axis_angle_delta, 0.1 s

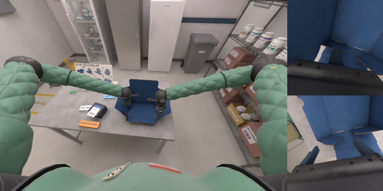R 559 -124 117, 0 0 -100, 100 -9 0, 110. L 689 131 90, 33 -3 -94, -94 9 -33, 0. Base. Head 0 49. Camera 142 1 813, 65 0 -76, 0 -100 0

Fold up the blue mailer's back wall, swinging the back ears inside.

right position: 1.1 -0.2 -1.9; rotation: 0.67 -0.73 -0.09 0.1
left position: 0.0 -0.1 -0.6; rotation: 0.21 0.96 -0.16 0.3
base: 0.0 0.0 0.0
head: 0.2 0.0
